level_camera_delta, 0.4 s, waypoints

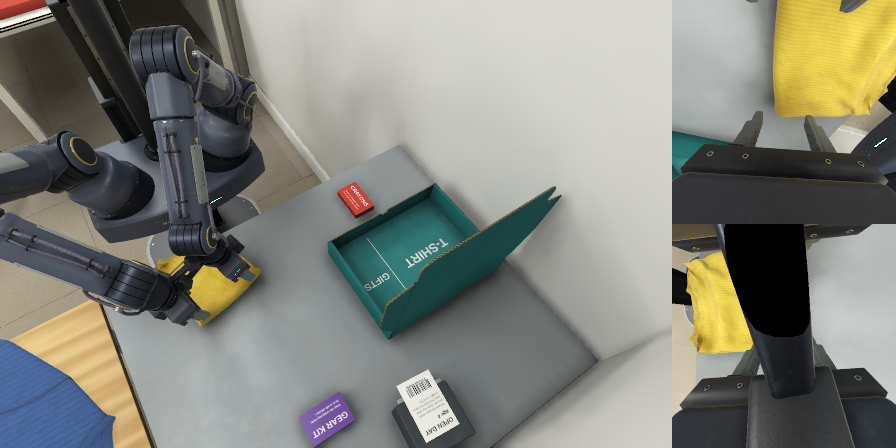R -309 898 326, 18 97 19, 72 1 -69, 60. L -218 898 418, 18 97 18, -72 0 70, 60. Base. Camera 985, 0 86 51, 100 0 0

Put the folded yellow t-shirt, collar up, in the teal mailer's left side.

R511531495500500500486 L511531497500500500488 B500500500
